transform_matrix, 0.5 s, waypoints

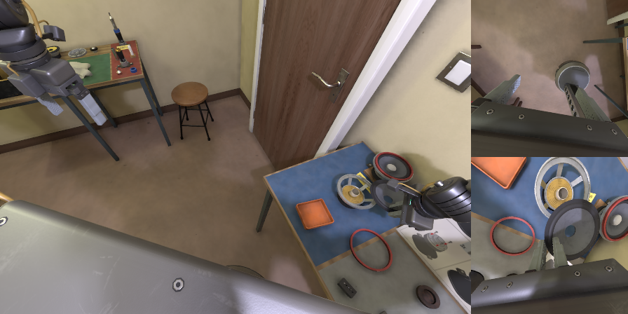R 466 -393 923, 26 -4 -97, 95 -16 26, 14. L 349 459 1209, 0 0 -100, 0 -100 0, 110. Camera 121 20 1509, 56 16 -81, 27 -96 0
right matrix: 0.162 0.953 0.257 0.466 0.987 -0.158 -0.036 -0.393 0.006 0.260 -0.966 0.923; gripper: 0.014
left matrix: 1.000 0.001 0.000 0.349 0.001 -1.000 0.001 0.459 0.000 -0.001 -1.000 1.209; gripper: 0.110

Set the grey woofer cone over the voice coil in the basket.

right matrix: -0.088 0.964 0.253 0.497 0.996 0.083 0.029 -0.331 0.007 0.254 -0.967 0.896; gripper: 0.000
left matrix: 1.000 0.002 0.000 0.349 0.002 -1.000 0.000 0.459 0.000 0.000 -1.000 1.208
